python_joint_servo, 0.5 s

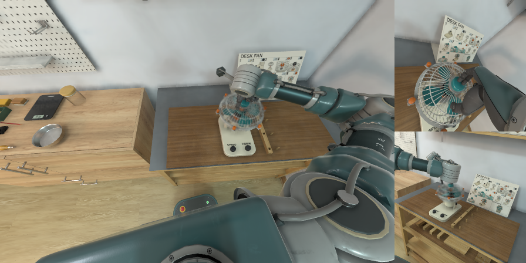R joints 64 69 -72 124 43 -102 104, 468 -315 266, -1 -2 -100, 58 -82 1, 55, tips 15 12 124, 23 82 125, 6 82 125, -10 40 65, -22 40 59. Torso joints 841. Base. Head -14 60. Camera 117 -21 725, 48 -11 -87, -23 -97 0
arm.servo_j([1.120, 1.204, -1.255, 2.161, 0.747, -1.775, 1.817])
arm.gripper.move(0.055)
arm.move_thumb(0.015, 0.012, 0.124)
arm.move_index(0.023, 0.082, 0.125)
arm.move_middle(0.006, 0.082, 0.125)
arm.move_ring(-0.010, 0.040, 0.065)
arm.move_little(-0.022, 0.040, 0.059)
torso.move(0.841)
base.move(0.000, 0.000, 0.000)
head.move(-0.236, 1.052)

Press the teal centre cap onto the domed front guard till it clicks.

arm.servo_j([1.097, 1.210, -1.262, 2.159, 0.730, -1.740, 1.829])
arm.move_thumb(0.015, 0.011, 0.124)
arm.move_ring(-0.010, 0.040, 0.066)
arm.move_little(-0.021, 0.040, 0.059)
